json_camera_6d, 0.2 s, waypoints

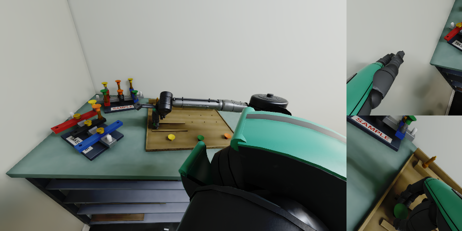R -91 42 619, -13 79 60, -23 -61 76, 27, tips 15 24 126, 25 66 127, 7 67 127, -10 40 66, -21 39 59. L -355 61 43, -12 81 58, 81 41 -41, 29, tips 55 -104 74, 27 -143 97, 4 -154 102, -18 -145 97, -40 -120 88. Base. Head -55 31. Camera 1304, 11 -81 -58
{"right": {"position": [-0.091, 0.042, 0.619], "rotation": [-0.966, 0.035, -0.258, -0.225, -0.610, 0.760], "gripper": 0.027, "thumb": [0.015, 0.024, 0.126], "index": [0.025, 0.066, 0.127], "middle": [0.007, 0.067, 0.127], "ring": [-0.010, 0.040, 0.066], "little": [-0.021, 0.039, 0.059]}, "left": {"position": [-0.355, 0.061, 0.043], "rotation": [0.569, -0.422, 0.706, 0.814, 0.411, -0.411], "gripper": 0.029, "thumb": [0.055, -0.104, 0.074], "index": [0.027, -0.143, 0.097], "middle": [0.004, -0.154, 0.102], "ring": [-0.018, -0.145, 0.097], "little": [-0.040, -0.120, 0.088]}, "base": [0.000, 0.000, 0.000], "head": [-0.961, 0.550]}

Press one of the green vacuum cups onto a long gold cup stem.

{"right": {"position": [-0.091, 0.043, 0.620], "rotation": [-0.966, 0.036, -0.257, -0.225, -0.608, 0.761], "gripper": 0.013, "thumb": [0.016, 0.032, 0.123], "index": [0.023, 0.065, 0.125], "middle": [0.006, 0.066, 0.125], "ring": [-0.010, 0.040, 0.064], "little": [-0.021, 0.040, 0.058]}, "left": {"position": [-0.355, 0.061, 0.043], "rotation": [0.569, -0.422, 0.706, 0.814, 0.411, -0.411], "gripper": 0.029, "thumb": [0.055, -0.104, 0.074], "index": [0.027, -0.143, 0.098], "middle": [0.004, -0.153, 0.103], "ring": [-0.018, -0.145, 0.097], "little": [-0.040, -0.123, 0.085]}, "base": [0.000, 0.000, 0.000], "head": [-0.961, 0.550]}
